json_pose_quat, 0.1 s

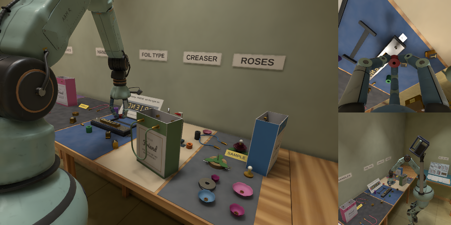R 442 196 103, 5 2 -100, -98 -21 -5, 19, tips 0 -18 146, 15 9 146, -16 9 146. Base. Camera -151 -429 396, 82 49 -31, 53 -85 5
{"arm": {"position": [0.442, 0.196, 0.103], "rotation": [0.022, -0.778, 0.628, -0.014], "gripper": 0.019, "thumb": [0.000, -0.018, 0.146], "index": [0.015, 0.009, 0.146], "middle": [-0.016, 0.009, 0.146]}, "base": [0.000, 0.000, 0.000]}

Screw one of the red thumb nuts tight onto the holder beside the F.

{"arm": {"position": [0.440, 0.196, 0.078], "rotation": [-0.001, -0.783, 0.622, 0.000], "gripper": 0.005, "thumb": [0.000, 0.003, 0.135], "index": [-0.008, -0.007, 0.130], "middle": [0.008, -0.008, 0.130]}}
